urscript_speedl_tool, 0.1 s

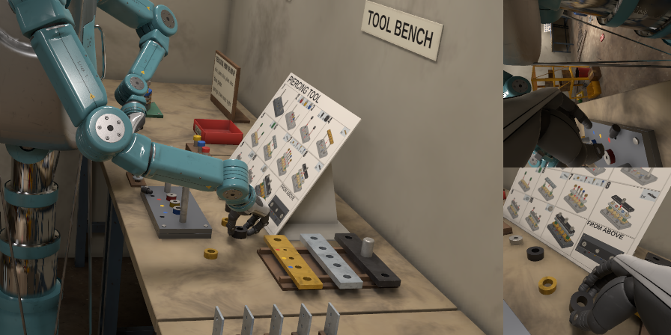R 58 682 1649, -25 88 40, 85 0 53, 29, tips 15 25 124, 24 69 125, 6 69 125. L -189 615 1804, 61 75 -28, 41 0 91, 16, tips 15 -25 124, 16 -68 125, 6 -43 74. Base. Camera 1520, 4 31 95, 99 -12 0

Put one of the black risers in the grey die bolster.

speedl(in_tool([0.000, 0.000, 0.000, 0.00, 0.00, 0.00]), a=5) # right
rq_move(217) # right
set_thumb([0.000, 0.000, 0.000]) # right
set_index([0.000, 0.000, 0.000]) # right
set_middle([0.000, 0.000, 0.000]) # right
speedl(in_tool([0.014, 0.011, -0.009, 0.15, -0.13, 0.20]), a=5) # left
rq_move(212) # left
set_thumb([0.000, 0.000, 0.000]) # left
set_index([0.000, 0.000, 0.000]) # left
set_middle([0.000, 0.000, 0.000]) # left
set_base([0.000, 0.000, 0.00])
